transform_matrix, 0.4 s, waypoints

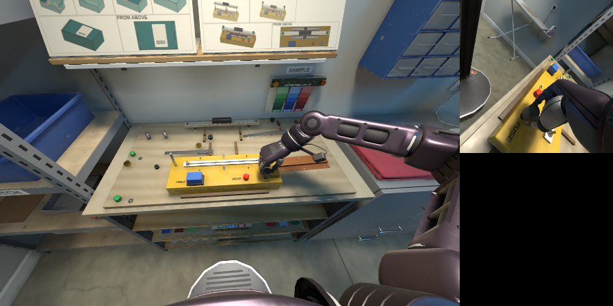R 413 -154 116, 0 0 -100, -8 100 0, 11, tips 12 23 105, 14 56 106, 5 37 59, -8 35 52, -18 34 47. Base. Camera 129 -8 542, 66 -4 -75, -7 -100 0
matrix: -0.997 -0.078 -0.001 0.413 -0.078 0.997 -0.002 -0.154 0.002 -0.002 -1.000 0.116; gripper: 0.011; thumb: 0.012 0.023 0.105; index: 0.014 0.056 0.106; middle: 0.005 0.037 0.059; ring: -0.008 0.035 0.052; little: -0.018 0.034 0.047
base: 0.000 0.000 0.000

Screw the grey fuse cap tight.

matrix: -0.997 -0.078 -0.001 0.413 -0.078 0.997 -0.003 -0.154 0.001 -0.003 -1.000 0.116; gripper: 0.017; thumb: 0.014 0.019 0.105; index: 0.013 0.061 0.106; ring: -0.008 0.035 0.053
